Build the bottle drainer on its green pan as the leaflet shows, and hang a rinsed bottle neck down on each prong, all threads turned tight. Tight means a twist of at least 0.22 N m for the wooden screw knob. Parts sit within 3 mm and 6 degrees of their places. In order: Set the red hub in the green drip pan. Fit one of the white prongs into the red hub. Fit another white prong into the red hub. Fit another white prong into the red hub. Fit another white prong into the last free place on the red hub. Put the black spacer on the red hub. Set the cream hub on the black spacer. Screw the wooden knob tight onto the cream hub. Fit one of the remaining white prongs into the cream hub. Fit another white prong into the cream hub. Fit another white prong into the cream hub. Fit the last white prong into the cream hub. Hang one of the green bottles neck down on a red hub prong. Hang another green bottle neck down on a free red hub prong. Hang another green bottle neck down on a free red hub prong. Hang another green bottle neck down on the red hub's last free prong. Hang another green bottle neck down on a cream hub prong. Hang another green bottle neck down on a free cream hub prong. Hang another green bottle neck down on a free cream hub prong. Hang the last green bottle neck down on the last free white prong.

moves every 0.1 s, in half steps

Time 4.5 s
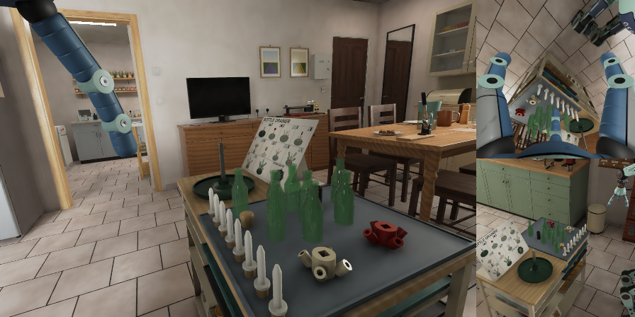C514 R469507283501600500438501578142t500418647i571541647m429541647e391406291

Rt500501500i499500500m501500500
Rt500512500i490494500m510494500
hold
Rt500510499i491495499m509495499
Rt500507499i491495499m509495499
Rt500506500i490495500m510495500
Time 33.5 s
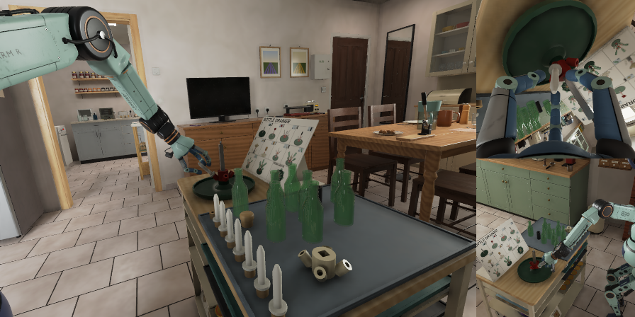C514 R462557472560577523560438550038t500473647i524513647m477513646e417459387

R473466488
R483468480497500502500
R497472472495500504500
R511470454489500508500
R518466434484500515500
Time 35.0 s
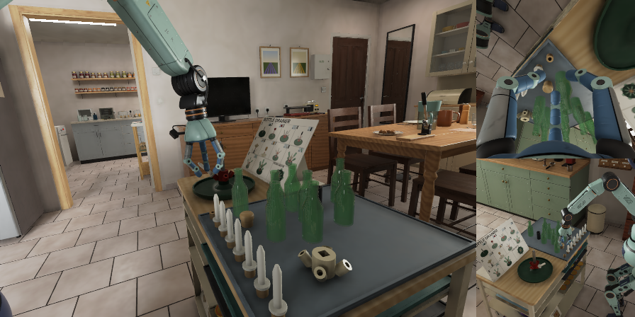C514 R476547414507600502577493563038t500473647i524513647m477513646e437430355

R535520426498504514500
R528518441495504506500
R516518465
R506522485
R502516496
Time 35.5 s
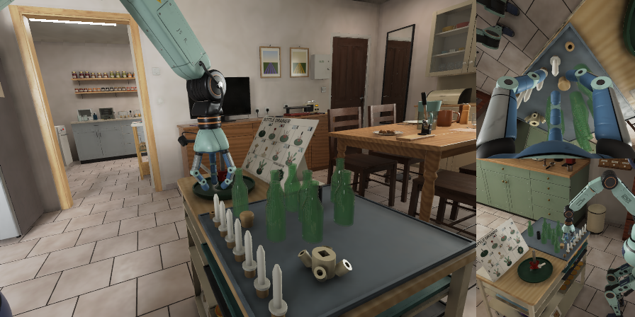C514 R482553401500600501579500561038t500473647i524513647m477513646e442431352

hold
hold
R498516501498502501500
R498532501
R501544502
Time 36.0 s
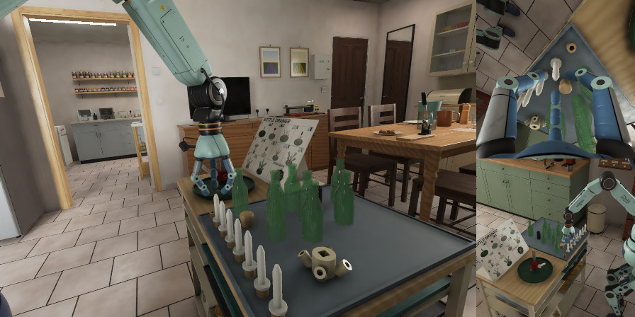C514 R482557401500600500580500560038t500473647i524513647m477513646e444433354

R500544500
R499538498
R499528498
R500522500
R500518500
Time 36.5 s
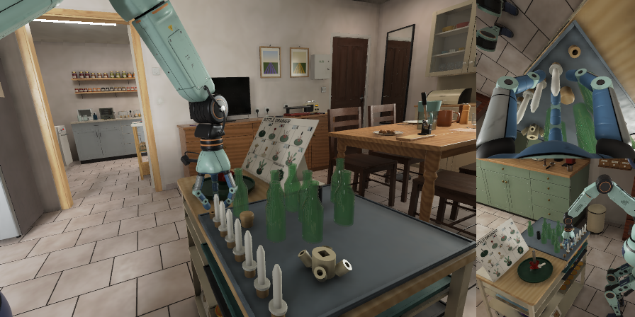C514 R482566401500600500580501560038t500473647i524513647m477513646e447438357

R500512500
hold
hold
hold
Rt500506500i495497500m503498501
hold
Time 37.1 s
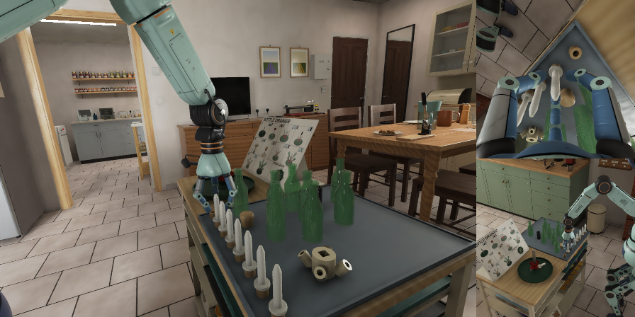C514 R482568401500600500580500560034t500476647i522512647m478513647e447439358

Rt500506500i495497500m504498501
Rt500506500i495497500m505497500
Rt500506500i495497500m505497500
Rt500506500i495497500m506497500
Rt500506500i494497500m505497500
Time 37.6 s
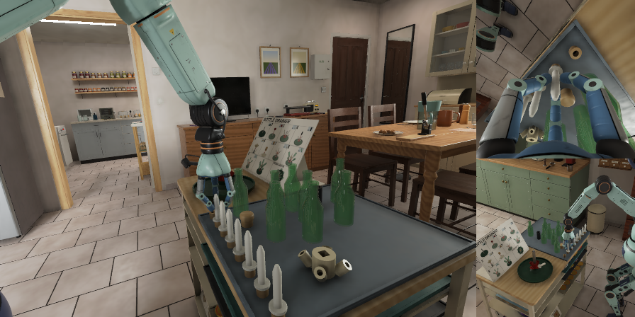C514 R482568401500600500580500560017t500485647i514508647m485509647e447439358

Rt500506499i494497499m506497499
Rt500506499i494497499m506497499
Rt500502499i498499499m502498499
Rt500507496i490494494m510494494
Rt500513493i483490489m517490489
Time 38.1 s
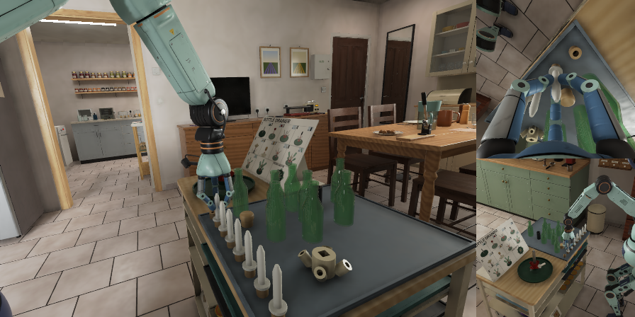C514 R482568401500600500580500560009t500489647i511506647m488507647e447439358

Rt500516491i479488486m521488486
hold
R500490500
R500472500
R500456503503502500500
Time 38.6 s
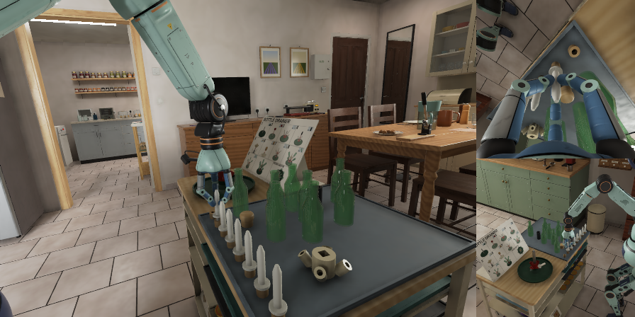C514 R482564401500600500580500560008t500489646i510506646m488507646e446438357

R499444506506504501500
R500438520512504503500
R498430541521504504500
R498434561526502508500
R499450576528500511500
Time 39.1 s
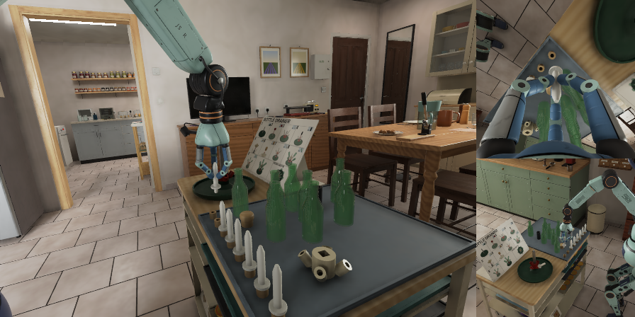C514 R482546412496598517582494557008t500489646i510506646m488507646e442430350

R508468587530500513500
R516486591528500514500
R523500593531500514500
R526514591532500516500
R529524588532500513500
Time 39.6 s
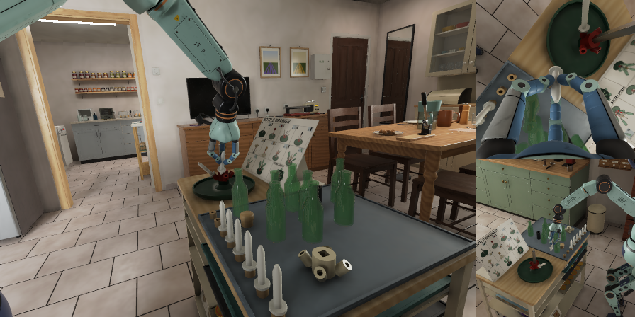C514 R486544438483589543583489555008t500489646i510506646m488507646e448439356

R528530587531500512500
R522532579529500508500
R514530565524500505500
R504528545515500504500
R497528530
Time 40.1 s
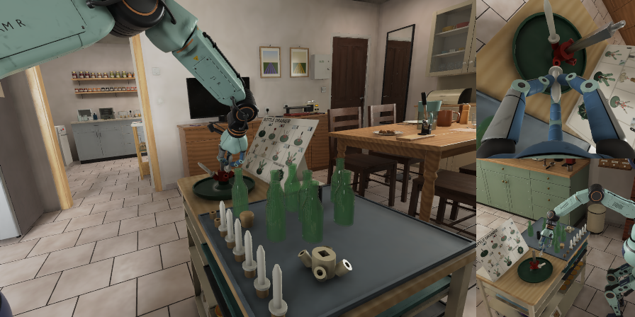C514 R490551456477578559583484553008t500489646i510506646m488507646e455455364

R496522518
R498510507503500500500
hold
hold
R500502500
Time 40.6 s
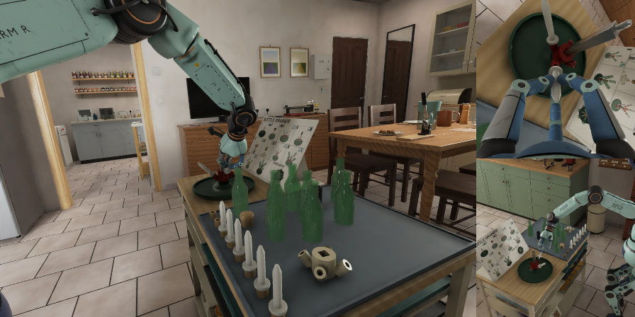C514 R490553457477577560583483553008t500489646i510506646m488507646e456458366

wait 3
R500502500
hold
R500500500
hold
hold
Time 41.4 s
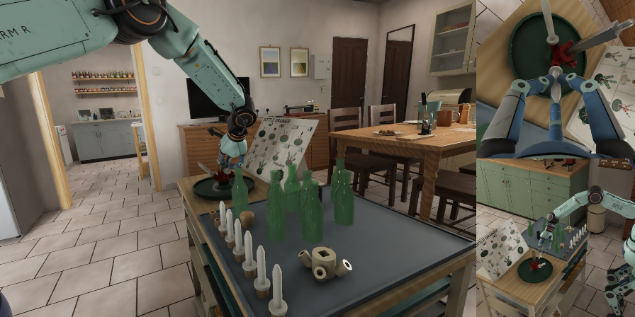C514 R490554458477577560583483553008t500489646i510506646m488507646e456458366

R497504502
R496508505500502497500
R496508505
R495508506502502499500
R495510506502502499500
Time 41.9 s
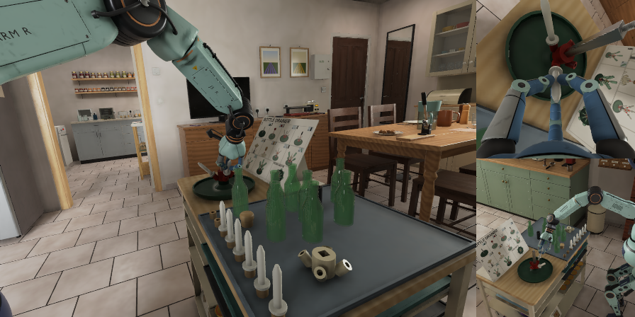C514 R489556459479576561584482551008t500489646i510506646m488507646e455459367

R495510506
R495508506502502499500
R498508507
R498508507
R498508507
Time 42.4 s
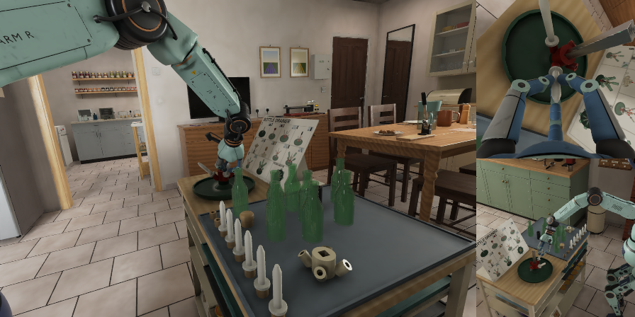C514 R488558461480576562584481551008t500489646i510506646m488507646e455460368

R498508507
R498508507
R498508507
R498508507
hold
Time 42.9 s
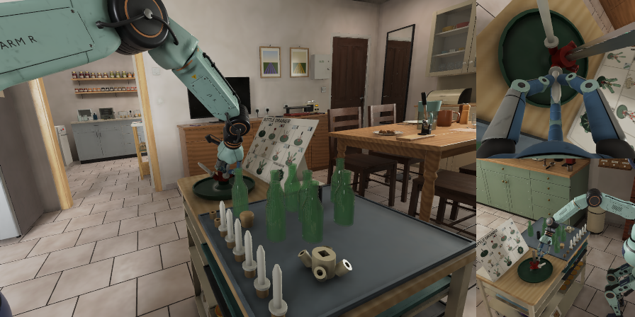C514 R487560462480576562584481550008t500489646i510506646m488507646e455462369

hold
R500500500
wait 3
Rt500510495i486493492m513492492
Rt500502499i497498499m503498499
Rt500498500i501501500m499501500
Rt500497500i503502500m497502500
